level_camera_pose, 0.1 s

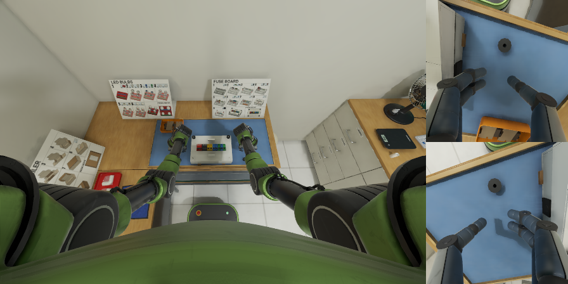R 230 961 429, 0 100 0, -99 0 17, 36, tips 0 -27 145, 12 26 146, -12 26 147. L -234 960 422, 0 100 0, -98 0 -18, 36, tips 0 27 146, 12 -26 147, -12 -26 147. Base. Head 0 63. Camera 1027, 0 89 45, 100 0 0
R558740357500600500401500517036t500500500i500500500m500500500 L442740355500600500402500482036t500500500i500500500m500500500 B500500500 E500500

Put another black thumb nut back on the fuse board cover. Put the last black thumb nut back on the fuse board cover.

R557740357500600500401500517036i500500501 L441740355500600501402500482036t500500499i500501500 B458506500
